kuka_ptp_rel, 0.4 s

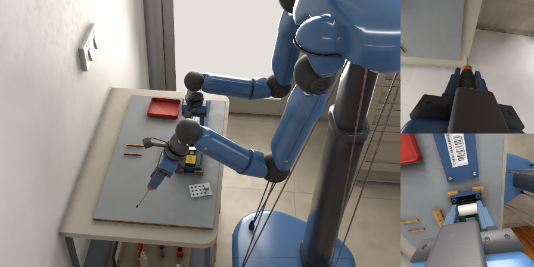R joints -7 -3 107 -1 -105 102, 414 -175 87, 0 -1 -100, -100 8 0, 44. L joints 6 6 123 0 -100 167, 529 261 248, 48 5 -88, 10 99 11, 33. Torso joints 766. Base. Camera 376 1392 1468, 1 -74 -67, -100 -1 0

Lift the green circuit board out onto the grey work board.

R: PTP_REL {A1 -9.73, A2 2.86, A3 -4.96, A4 0.04, A5 2.11, A6 9.75}
L: PTP_REL {A1 -0.11, A2 -0.03, A3 0.10, A4 -0.08, A5 -0.05, A6 0.07}
L: GRIP(0.0)
